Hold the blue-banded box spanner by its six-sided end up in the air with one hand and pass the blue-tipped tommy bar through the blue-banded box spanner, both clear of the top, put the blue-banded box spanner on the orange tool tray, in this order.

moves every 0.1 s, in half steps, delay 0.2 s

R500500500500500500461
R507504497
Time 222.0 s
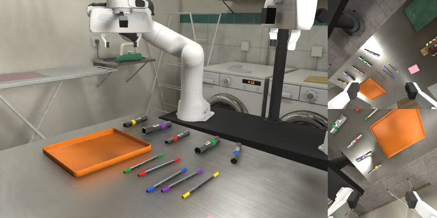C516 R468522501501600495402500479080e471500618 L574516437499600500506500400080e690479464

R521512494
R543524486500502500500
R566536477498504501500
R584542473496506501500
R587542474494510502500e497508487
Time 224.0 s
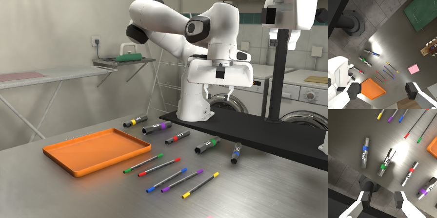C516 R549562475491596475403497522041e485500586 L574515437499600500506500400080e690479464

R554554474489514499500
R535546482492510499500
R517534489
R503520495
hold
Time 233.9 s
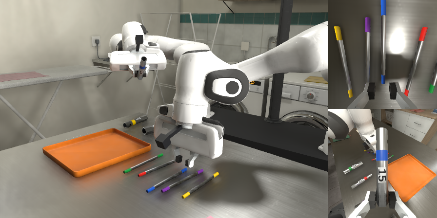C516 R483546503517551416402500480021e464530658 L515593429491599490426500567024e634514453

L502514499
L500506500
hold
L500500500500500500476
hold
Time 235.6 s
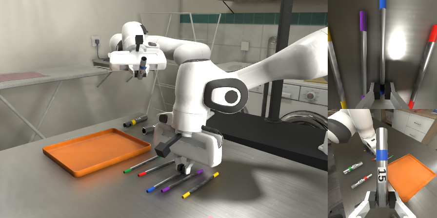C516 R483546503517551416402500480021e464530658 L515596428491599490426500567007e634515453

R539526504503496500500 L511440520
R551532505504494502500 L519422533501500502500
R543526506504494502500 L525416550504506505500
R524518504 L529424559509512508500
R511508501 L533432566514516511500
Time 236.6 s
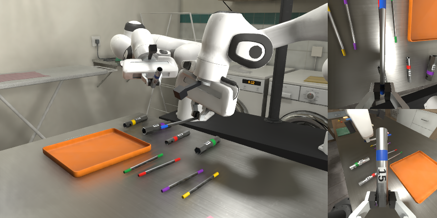C516 R494553505520554418403500476021e464529656 L528563456476597508442479579007e658495452

L537452583522520511500
L537452583523522510500e546520478
L534454583524522511500
L534456583526524510500
L530460581526524510500
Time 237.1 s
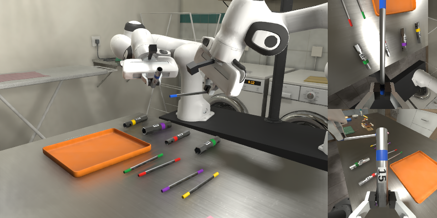C516 R494553505520554418403500476021e464529656 L538550478469590531461459582007e672497448

L523464576525522508500e511542476
L514466568519518505500
L504472556514512501500
L493482536508506501500
L487492513
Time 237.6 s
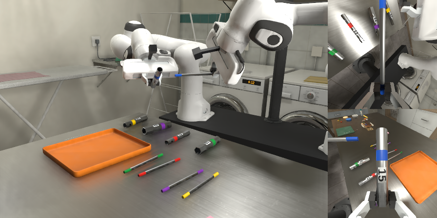C516 R494553505520554418403500476021e464529656 L543541498471581552479442578007e674504443

hold
L496500501
hold
L500500500
hold
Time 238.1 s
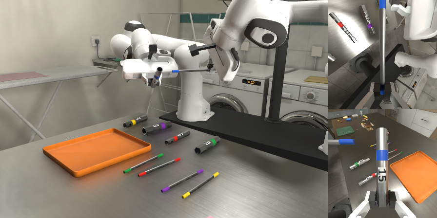C516 R494553505520554418403500476021e464529656 L541540500472580553479441578007e672504444

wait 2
L494500499
L489500496
L483500495
L479500494
L476500496
L478500495
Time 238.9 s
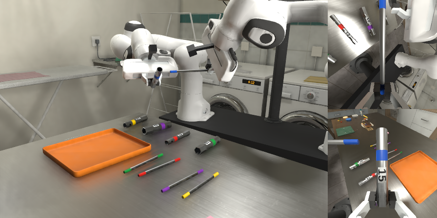C516 R494553505520554418403500476021e464529656 L539540499472580554479440578007e669504444

L483500495
L489498496
hold
hold
hold
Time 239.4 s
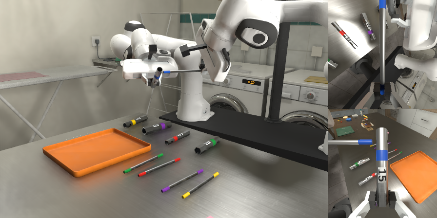C516 R494553505520554418403500476021e464529656 L534540498472580554479440578007e665504445

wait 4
L497500500
hold
L494500499e495508497
L493500498
L493500498
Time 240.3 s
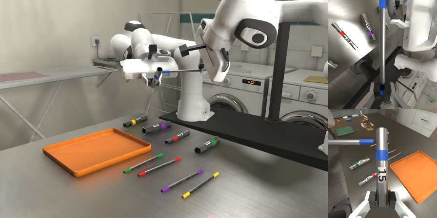C516 R494553505520554418403500476021e464529656 L534540498472580553479441578007e665505444

L494500499
L494500499
hold
hold
L499500498
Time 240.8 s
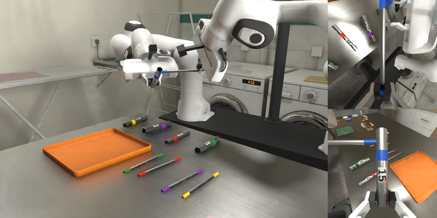C516 R494553505520554418403500476021e464529656 L532540497472580554479440578007e663505444

hold
L500500500
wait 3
L497500500
L493500498
L490500498
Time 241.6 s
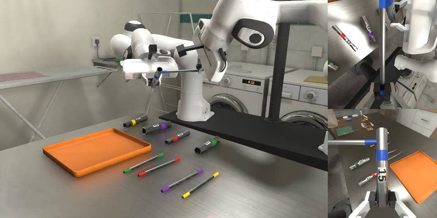C516 R494553505520554418403500476021e464529656 L532540497472580553479441578007e663505444

L487500497
L487500497
L487500497
L490500498
L492500499
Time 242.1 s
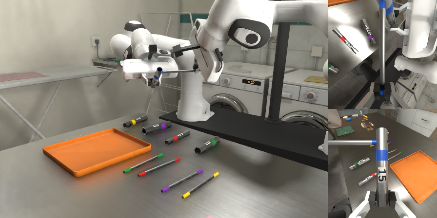C516 R494553505520554418403500476021e464529656 L528540496472580554479440578007e660505445

L496500498
Re498510501
hold
hold
L496498498
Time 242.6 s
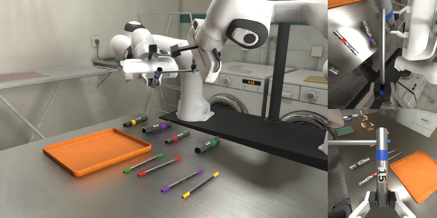C516 R494553505520554418403500476021e463530656 L527540496472580553479441578007e659505445

L490498498
L479500496
L472500494
L470500491
L471500493
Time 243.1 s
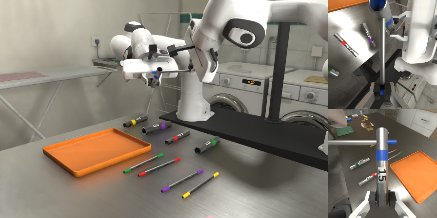C516 R494553505520554418403500476021e463530656 L523540495472580554479440578007e656506446

L469500494
L469500494
L474500493
L477500493
L483500495
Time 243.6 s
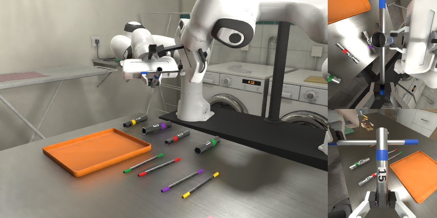C516 R494553505520554418403500476021e463530656 L515540493472580554479441578007e648507449

L490500498
hold
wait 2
L500500500500500500529
hold
hold
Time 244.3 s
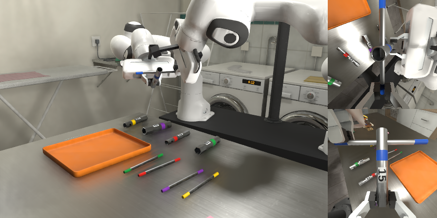C516 R494553505520554418403500476021e463530656 L513540492472580553479441578007e646507449

hold
hold
hold
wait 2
L511490494
L526478487
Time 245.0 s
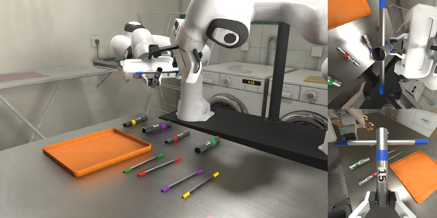C516 R494553505520554418403500476021e463530656 L513540492472580553479441578036e646507449

L551464474e550492483
L573460466
L590476458
L594498460500502500500
R496502495 L586514464e585514480
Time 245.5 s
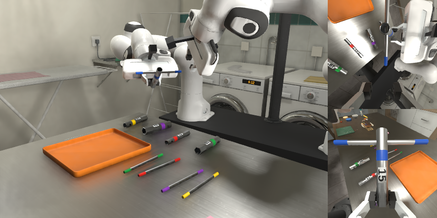C516 R494553505520554418403500476021e464530657 L528532485471580553479441578036e662504445

R491506492 L573516469e571518483
R480514485 L551510477
R472520481500502500500 L531502488
R459526472500506500500 L513502494
R450528463500510500500
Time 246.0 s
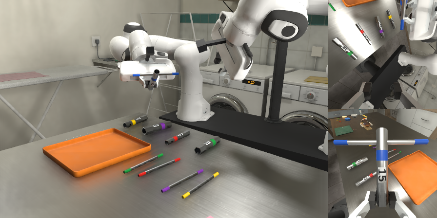C516 R490556502520554418403500477021e462532654 L545535478471580553480441578036e679506442

R442532457501512502500e489516460
R438534455503514503500 L500500500
R435536455501516502500e491488451
R437536454501516502500
R436536456503516503500
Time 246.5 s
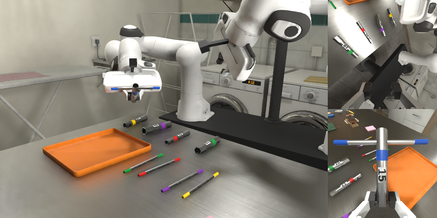C516 R474566490510556418401500488021e460533642 L546535478472580553480441578036e680507442

R438542458503516503500
R446546462501516502500
R456548468503516500500e499516460 L500500500
R471544480501512502500e501500466
R486538489501506502500
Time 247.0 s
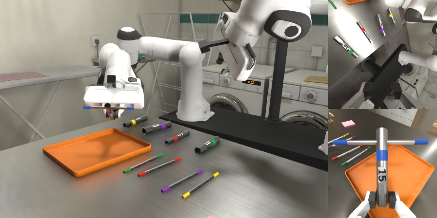C516 R459578479497558419400499503021e459537630 L546535478472580553480441578036e680507442

R493530495501504502500
R494518499
hold
hold
hold
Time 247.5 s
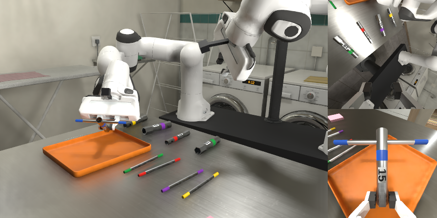C516 R456585477494559419400497506021e459538627 L546535478472580553480441578036e680507442

R500504500503500500500
R500510500507500499500
R500512500517500499500
R500514503526500500500
R501512502530500499500
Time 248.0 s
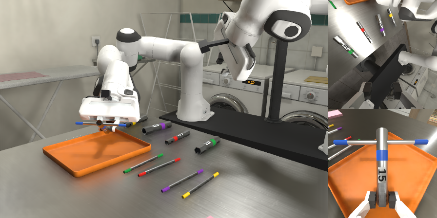C516 R456587477494565424400498506021e459535625 L546535478472580553480441578036e680507442

R500514503530500499500
R500512503530500499500
R501512504531502500500
R501512502531500500500
R500512503528500500500
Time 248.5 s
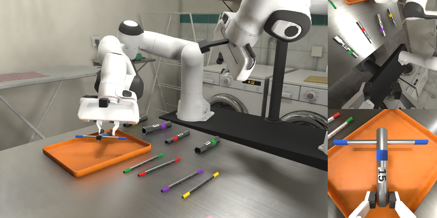C516 R457591478495584446400497505021e461526619 L546535478472580553480441578036e680507442

R498510504524500498500
R503508503520500499500
R501508502513500500500
R500506500
hold
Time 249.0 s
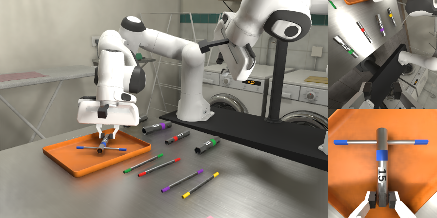C516 R457594479496594465400497504021e463523612 L546535478472580553480441578036e680506442

R500502500
hold
hold
R500500500
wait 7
R500500500500500500512
hold
hold
hold
hold
hold
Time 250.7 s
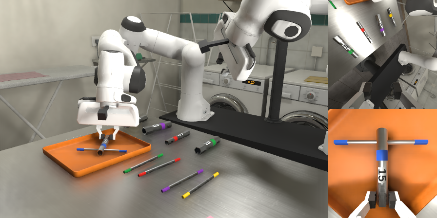C516 R457594479496594465400497504027e463523612 L546535478472580553480441578036e680507442

R500498500
R500488503
R502474509
R507450518
R513432526
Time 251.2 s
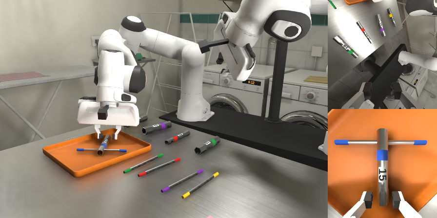C516 R457592479496594465400497504033e463521613 L546535478472580553480441578036e680507442

R519426536
R524432542
R528438547
R532442549
R528446544
